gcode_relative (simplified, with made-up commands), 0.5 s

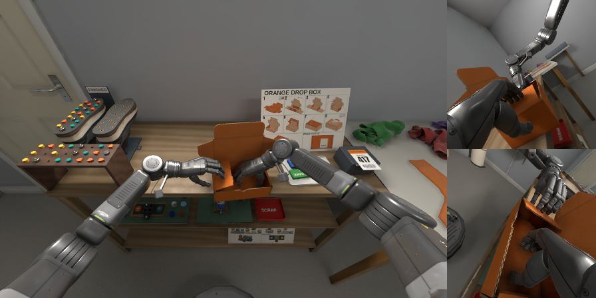R 502 -103 817, 0 0 -100, 8 100 0, 57, tips 16 11 124, 20 84 125, 4 81 125, -13 85 121, -27 87 109. L 479 36 875, 7 -65 -76, -9 75 -65, 56, tips 15 -12 124, 21 -84 125, 4 -82 125, -12 -83 122, -27 -85 109. Base. Head 0 42. Camera 87 1 1409, 73 0 -69, 0 -100 0

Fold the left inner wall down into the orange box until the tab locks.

T1 G91 G1 X0.0 Y-0.4 Z0.0 A0.0 B0.0 C0.0 S58.5
T2 G91 G1 X0.3 Y-5.4 Z-5.0 A3.7 B0.5 C0.0 S56.6
T2 M100 (index) 0.1 2.4 0.1
T2 M100 (middle) -1.0 -0.7 0.3
